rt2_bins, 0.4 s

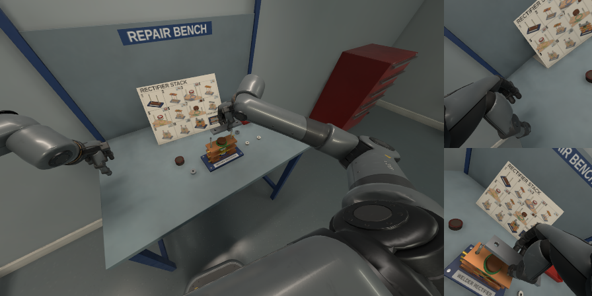R 601 -217 192, 0 1 -100, 98 21 0, 26, tips 17 23 123, 25 66 125, 6 65 124, -13 42 57. L 559 246 172, 1 0 -100, -99 -13 -1, 53, tips 17 -11 123, 27 -81 125, 6 -81 124, -13 -40 66. Base. Head -20 47. Camera 126 -28 594, 64 -23 -73, -34 -94 0

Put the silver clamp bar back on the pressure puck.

0 126 141 124 126 129 133 224 128 128 128 128 128 128 128 128 128 128 128 128 128 128 128 128 128 128 113 128 128 128 128 128 128 128 128 128 128 128 128 128 128 128 128 128
